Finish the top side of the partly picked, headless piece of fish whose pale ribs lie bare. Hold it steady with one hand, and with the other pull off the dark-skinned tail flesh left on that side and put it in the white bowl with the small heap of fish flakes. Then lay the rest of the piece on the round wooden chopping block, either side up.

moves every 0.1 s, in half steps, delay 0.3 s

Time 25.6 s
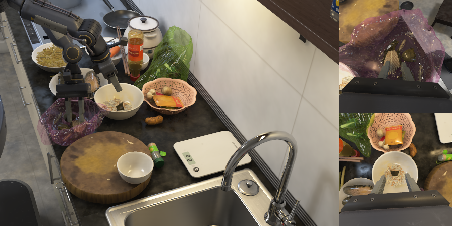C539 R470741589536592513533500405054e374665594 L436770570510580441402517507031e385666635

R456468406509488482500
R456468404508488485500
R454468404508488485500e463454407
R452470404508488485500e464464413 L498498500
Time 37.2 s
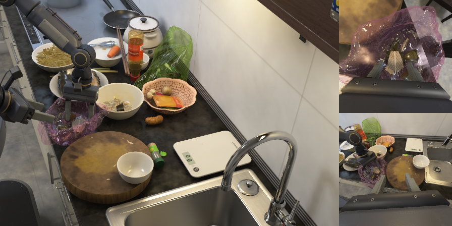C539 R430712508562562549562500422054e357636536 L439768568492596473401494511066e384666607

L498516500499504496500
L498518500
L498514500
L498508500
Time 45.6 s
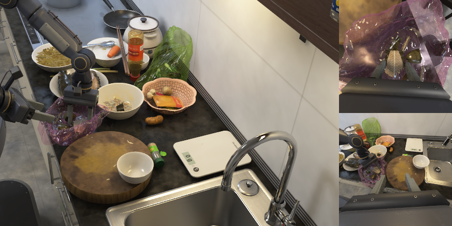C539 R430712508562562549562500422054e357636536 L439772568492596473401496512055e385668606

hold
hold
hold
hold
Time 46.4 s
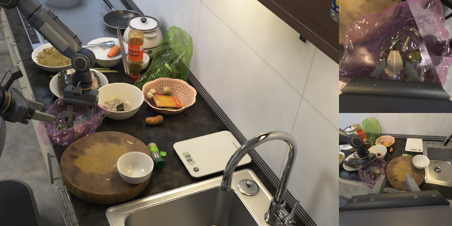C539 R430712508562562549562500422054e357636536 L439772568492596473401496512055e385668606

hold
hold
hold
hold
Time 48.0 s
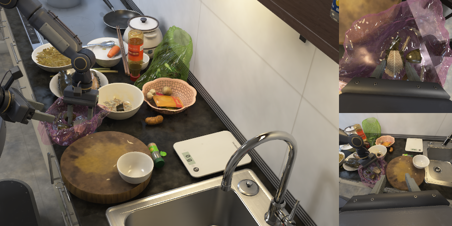C539 R430712508562562549562500422054e357636536 L439772568492596473401496512055e385668606

hold
hold
hold
hold
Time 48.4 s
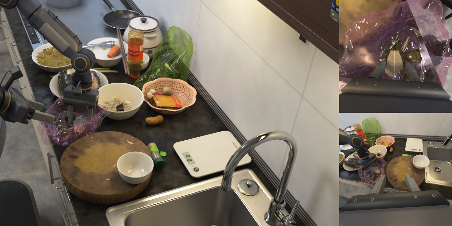C539 R430712508562562549562500422054e357636536 L439772568492596473401496512055e385668606

hold
hold
hold
hold
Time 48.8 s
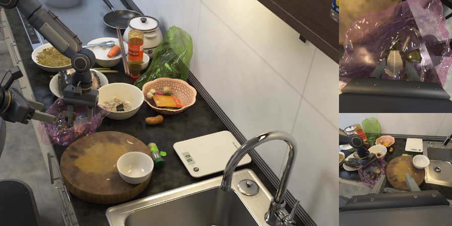C539 R430712508562562549562500422054e357636536 L439772568492596473401496512055e385668606

hold
hold
hold
hold
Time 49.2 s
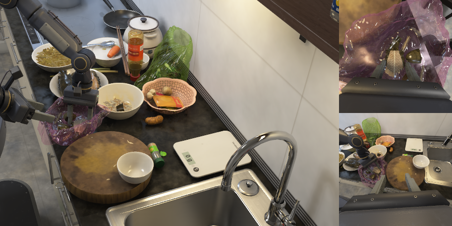C539 R430712508562562549562500422054e357636536 L439772568492596473401496512055e385668606

L498498500
hold
hold
hold
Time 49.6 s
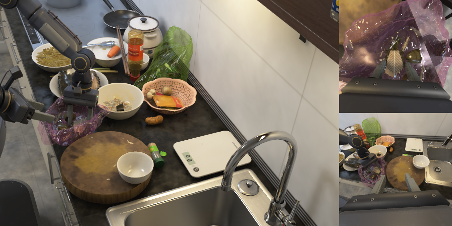C539 R430711508562562549562500422054e357636536 L439772568492596473401496512055e385668606

hold
hold
hold
hold
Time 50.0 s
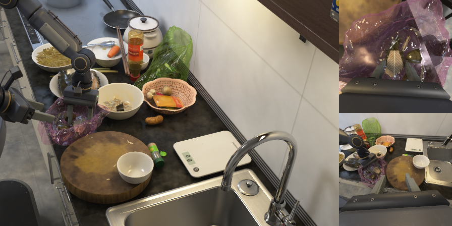C539 R430711508562562549562500422054e357636536 L439772568492596473401496512055e385668606

hold
hold
hold
hold
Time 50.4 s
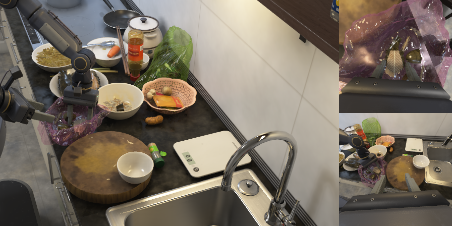C539 R430711508562562549562500422054e357636536 L439772568492596473401496512055e385668606

hold
hold
hold
hold
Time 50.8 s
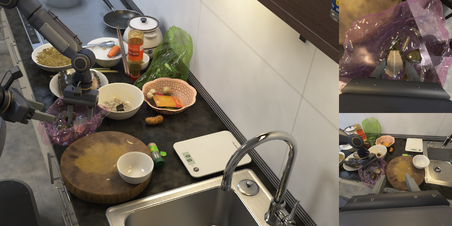C539 R430711508562562549562500422054e357636536 L439772568492596473401496512055e385668606

hold
hold
hold
hold
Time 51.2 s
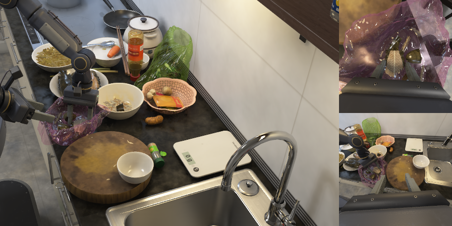C539 R430711508562562549562500422054e357636536 L439772568492596473401496512055e385668606

hold
hold
hold
hold
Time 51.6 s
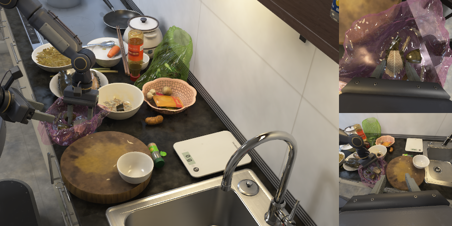C539 R430711508562562549562500422054e357636536 L439772568492596473401496512055e385668606

hold
hold
hold
hold
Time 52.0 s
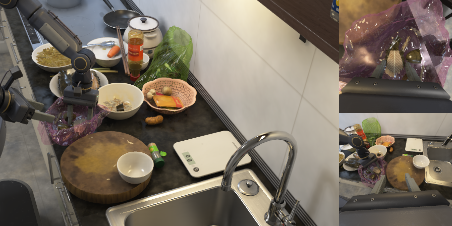C539 R430712508562562549562500422054e357636536 L439772568492596473401496512055e385668606

hold
hold
hold
hold
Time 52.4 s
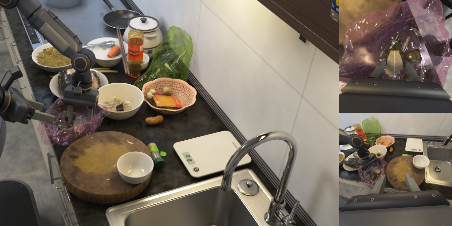C539 R430712508562562549562500422054e357636536 L439772568492596473401496512055e385668606

hold
hold
hold
L498496500
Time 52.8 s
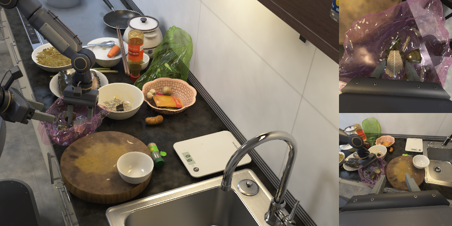C539 R430712508562562549562500422054e357636536 L439772568492596473401496512055e385668606

L498492500
L498492500
L498490500
L496490503
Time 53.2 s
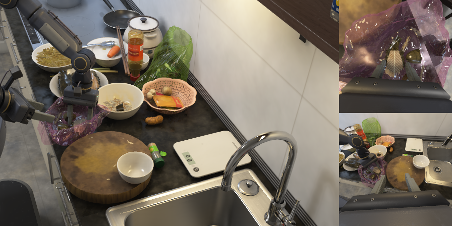C539 R430712508562562549562500422054e357636536 L439772568492596473401496512055e385668606

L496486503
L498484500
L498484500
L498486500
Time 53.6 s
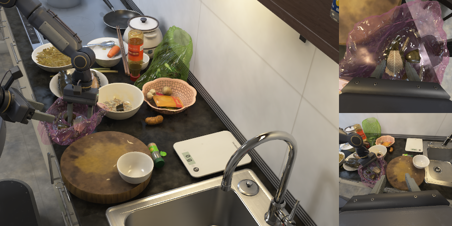C539 R430712508562562549562500422054e357636536 L439770568492596473401496512055e384667606

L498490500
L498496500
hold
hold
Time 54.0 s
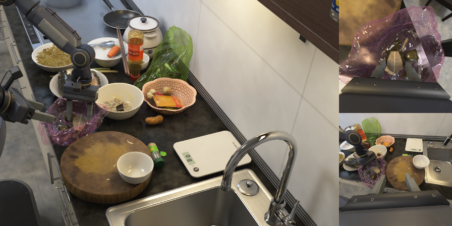C539 R430711508562562549562500422054e357636536 L439768568492596473401496512056e383666607

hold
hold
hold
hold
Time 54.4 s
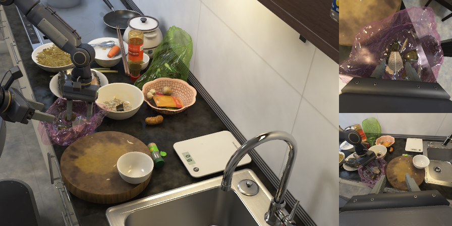C539 R430712508562562549562500422054e357636536 L439767568492596473401496512055e383666607

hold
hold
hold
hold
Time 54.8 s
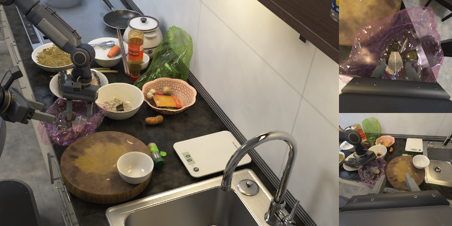C539 R430712508562562549562500422054e357636536 L439767568492596473401496512055e383666607

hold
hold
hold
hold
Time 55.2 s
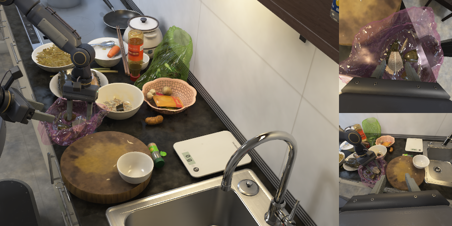C539 R430712508562562549562500422054e357636536 L439767568492596473401496512054e383666607

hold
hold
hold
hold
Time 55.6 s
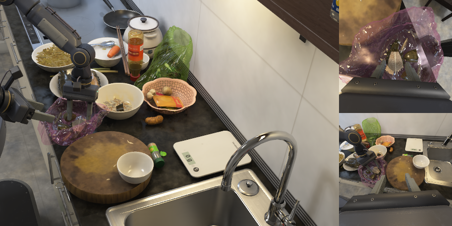C539 R430712508562562549562500422054e357636536 L439767568492596473401496512054e383666607

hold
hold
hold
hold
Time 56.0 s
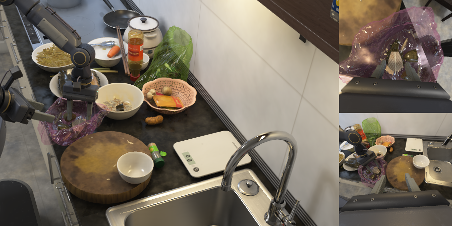C539 R430712508562562549562500422054e357636536 L439767568492596473401496512054e383666607

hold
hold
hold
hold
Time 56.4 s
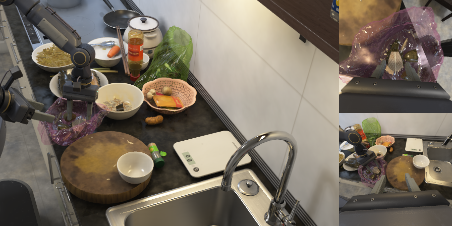C539 R430712508562562549562500422054e357636536 L439767568492596473401496512054e383666607

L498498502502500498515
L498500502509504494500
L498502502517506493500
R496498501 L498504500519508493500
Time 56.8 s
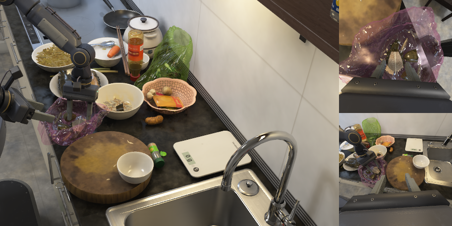C539 R430712508562562549562500422054e357636536 L439767568492596473401496512054e383666607

L498504502519506493500
L498504502513504494500
L498504500507502495500
L498508502504502497500
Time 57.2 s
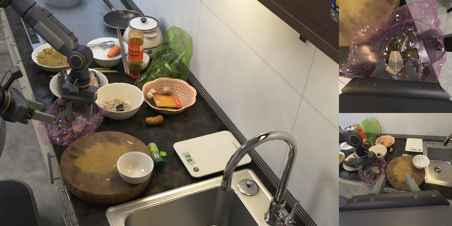C539 R430711508562562549562500422054e357636536 L439768568496598483401498516063e381665601

L498512502
L498514500
L498514500
L496510501
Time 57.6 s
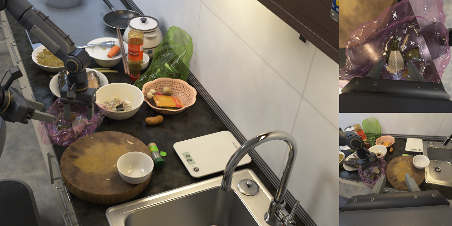C539 R430711508562562549562500422054e357636536 L439769569499599490402501518069e380666597

L496506501
L498504500
hold
hold
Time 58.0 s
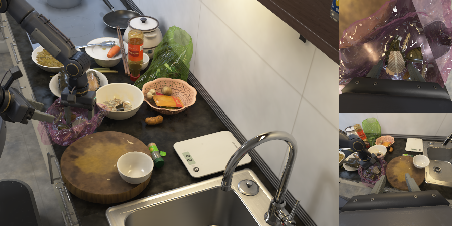C539 R430711508562562549562500422054e357636536 L439772569499599490402501518069e381667597

hold
hold
hold
hold
